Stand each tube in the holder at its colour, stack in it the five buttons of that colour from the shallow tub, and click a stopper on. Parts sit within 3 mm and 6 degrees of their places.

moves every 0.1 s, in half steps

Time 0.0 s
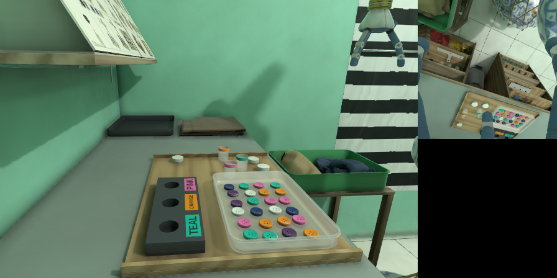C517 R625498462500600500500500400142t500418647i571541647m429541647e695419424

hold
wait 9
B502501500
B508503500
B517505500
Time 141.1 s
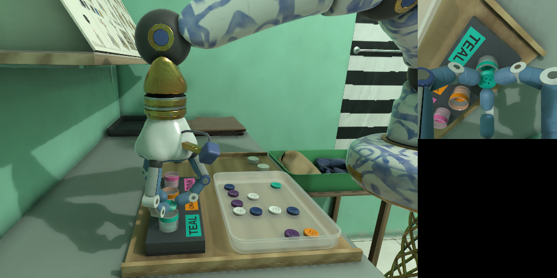C517 R484556343500600500404500473019t500482632i516509632m485508632e562472354

hold
R500510500
R502518499
R500514500
hold
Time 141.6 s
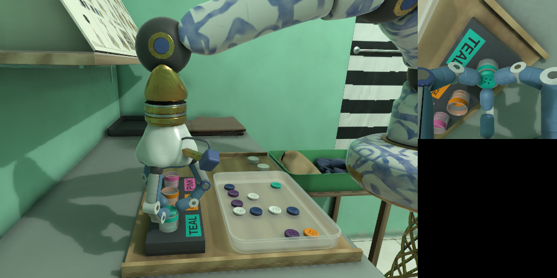C517 R484559342500600500404500473019t500482632i516509632m485508632e561473354

R500500500
hold
Rt501500500i502501499m498501499
hold
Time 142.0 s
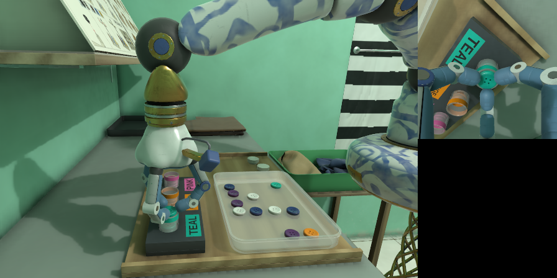C517 R484559342500600500404500473019t500482632i516509632m485508631e561473354

Ri503502502m497502502
Ri503502502m497502502
Ri503502502m497502502
Ri503502502m497502502
Ri503502502m497502502
Ri503502502m497502502
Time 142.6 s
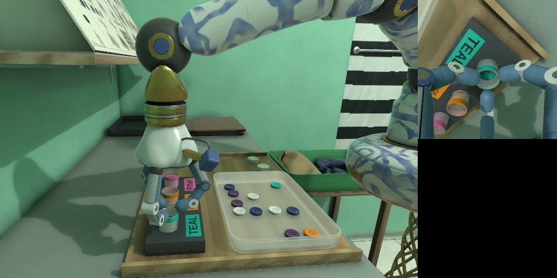C517 R484559342500600500404500473028t500482632i521512635m480512634e561473354

Ri503502502m497502502
Ri503502502m497502502
Ri504502502m497502502
Ri504502501m496502501
Ri503502501m497502501
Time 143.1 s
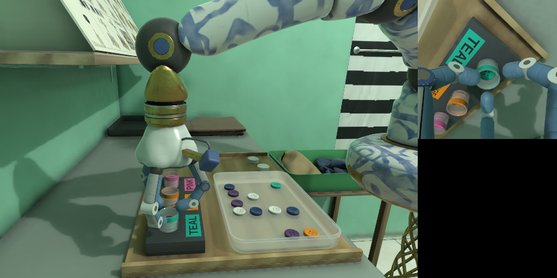C517 R484559342500600500404500473035t500482632i526515637m475514637e561473354

R501498502t500498501i504502498m503498496
R511486509500496500500i498499496
R527476520498488501500t500498501i494497496
R554480542497478502500i493496497m505497498e545428495
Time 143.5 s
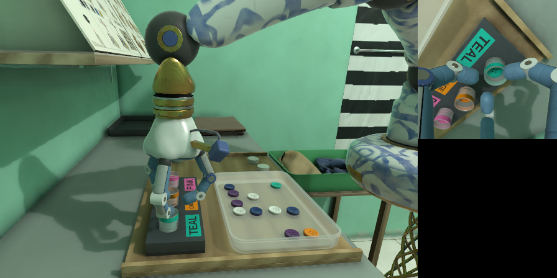C517 R487556345499600499405499468032t500480633i524514634m478512633e564468354

R576494564496472505500i494497499m504498500
R591502573496470505500i495497499
R596504577498468504500t500500499i497498498m502499499
R596504577498466504500t500499500i498499500m501499500
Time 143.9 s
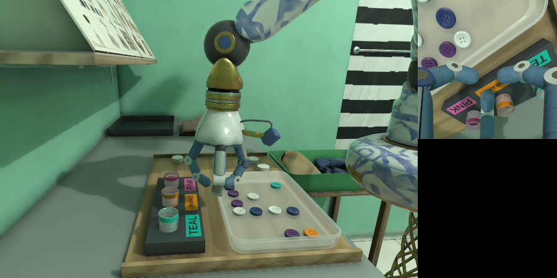C517 R503556358496600496413494451026t500480632i519511632m482511633e575450357

R595504575498466504500t500500499i498499499m503498499
R595504575498468504500t500502499i496498498m505497498
R593504576498468504500t500500501i500500501m500501500e535444561
R593504576498468504500t500500501m498501501e533452565
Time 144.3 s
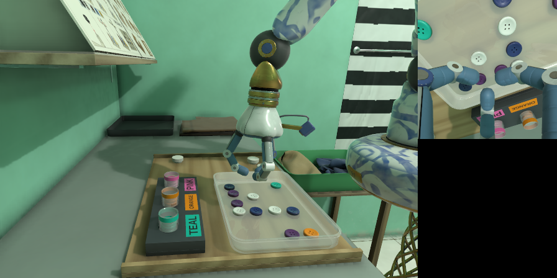C517 R525557376492599492430489430021t500480632i516510632m485509632e583436370

R587508571497470502500t500499501e528460564
R560518551498478501500i501500500
R534528527500486500500
R512524511500492500500
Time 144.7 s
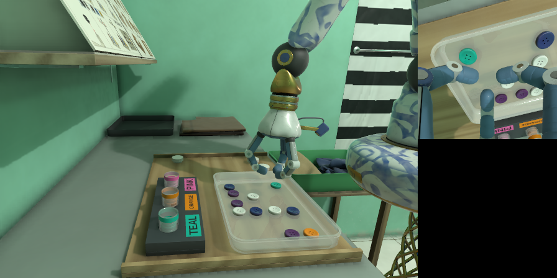C517 R536561385492599490440487421024t500480633i518510633m482510633e585431380

hold
hold
hold
R502514499
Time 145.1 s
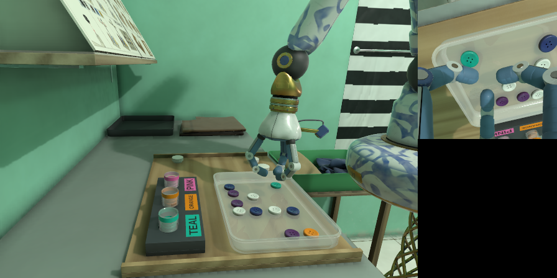C517 R537562385492599489442487420024t500480633i518510632m482510633e584431381

R502528499
R500532500
R500528500
R501520502
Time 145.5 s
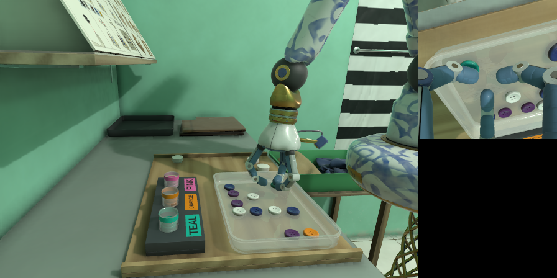C517 R537568385492599489442487420024t500480632i518510632m482510633e579434382

R500512500
R494506492
R488504486t500498502
R486502483t500497503
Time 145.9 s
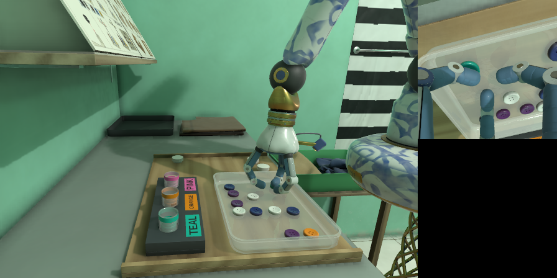C517 R535569384492599490441487420023t500482630i518510632m482510633e578435381

R487502485
R490500490t500496504
R497498495
R499494498t500496504
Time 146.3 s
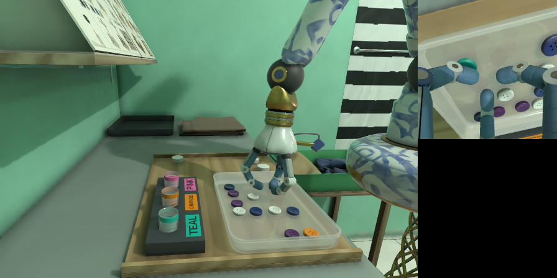C517 R534568382492599490441487420024t500480632i518510632m482510633e578436379

R500490500
R500490500
Rt500500499
Rt500502498
hold
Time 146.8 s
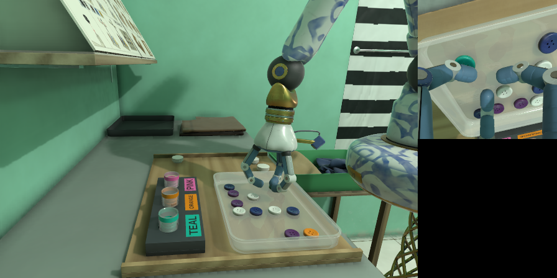C517 R534567382492599489441487420025t500479633i518510632m482510633e579435379

R500498500
R500484500504500495500
R502472503509500491500
R511472512516500484500
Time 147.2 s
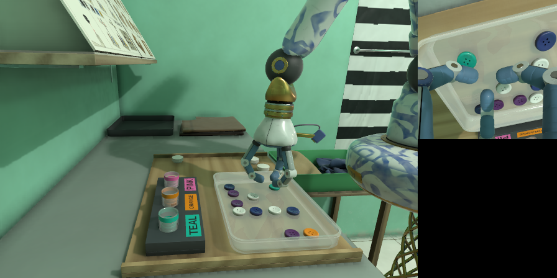C517 R534563382496600493441492420025t500479633i518510632m482510633e582434376

R518480522522500479500
R518492526522500479500
R516500523519500482500
R509502513512500489500
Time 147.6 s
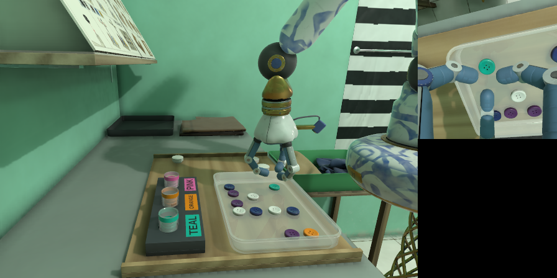C517 R538562387510599507441511420025t500479633i518510632m482510633e582437368

R505502504
R503502500502500499500
hold
hold
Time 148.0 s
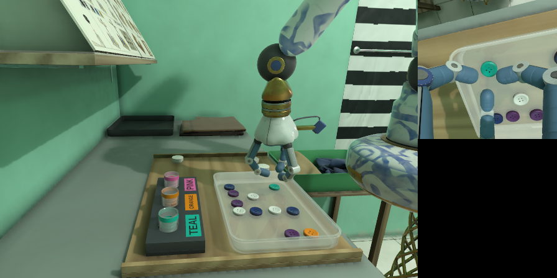C517 R539562388510599508441513420025t500479633i518510632m482510633e582438367

hold
R500518500e490512490
R502538499
R502542499
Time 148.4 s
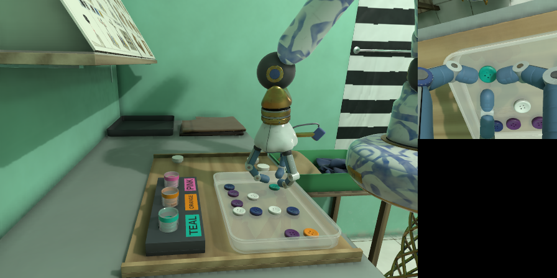C517 R539567387511599508441513420025t500479633i518510632m482510633e580440365

R500532500
R500518500
hold
hold
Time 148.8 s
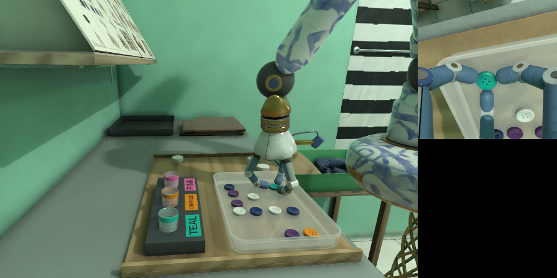C517 R539570387510599508441513420024t500479633i518510632m483509632e577442365

Rt500503500i498499500m502500501
R500502500t500505500i496498500m504499501
hold
Rt500499500i496498500m499501501
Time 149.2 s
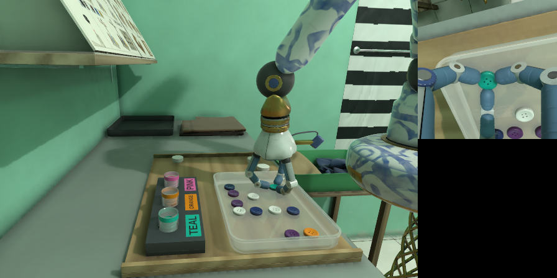C517 R539570388510599508441513420020t500482633i516509633m485509632e577442365

Rt500501498i498499498m501499499
Rt500503497i496498497m504498497
R500500500m504498498
R500492500
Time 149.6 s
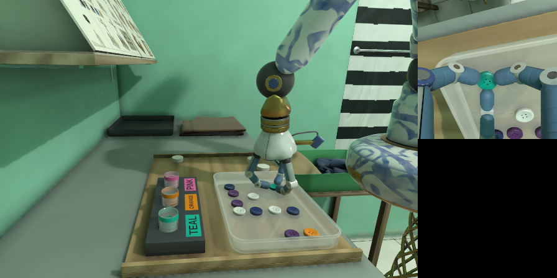C517 R539570388510599508441513420019t500482632i515509632m485509631e577443365

R500480500
R500460500
R498442497
R477436482500500503500
